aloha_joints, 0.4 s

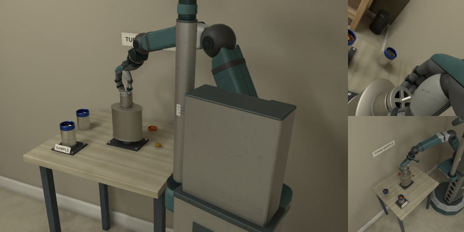R joints -79 23 83 36 -3, 171 624 1002, 4 0 -100, 15 99 1, 40, tips 17 16 125, 18 71 125, 3 72 125. Torso joints 491. Base. Camera -764 -304 1458, 74 54 -40, 59 -80 2
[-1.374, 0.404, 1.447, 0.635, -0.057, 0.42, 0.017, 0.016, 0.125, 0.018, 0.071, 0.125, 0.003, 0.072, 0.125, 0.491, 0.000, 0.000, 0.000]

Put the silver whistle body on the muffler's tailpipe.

[-1.373, 0.420, 1.480, 0.585, -0.059, 0.26, 0.019, 0.059, 0.109, 0.020, 0.043, 0.115, 0.005, 0.057, 0.120, 0.491, 0.000, 0.000, 0.000]
